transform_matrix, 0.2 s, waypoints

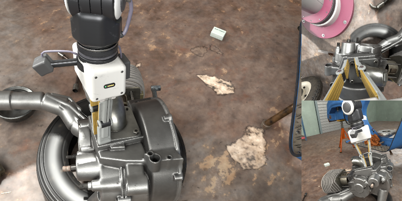R 347 -247 341, -21 -2 -98, 90 39 -20, 18. Camera 24 -275 871, 60 -11 -79, -4 -99 10
matrix: -0.387 0.898 -0.209 0.347 0.920 0.392 -0.018 -0.247 0.066 -0.199 -0.978 0.341; gripper: 0.018

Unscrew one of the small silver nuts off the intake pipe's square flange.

matrix: 0.100 0.974 -0.202 0.350 0.994 -0.105 -0.018 -0.247 -0.039 -0.199 -0.979 0.340
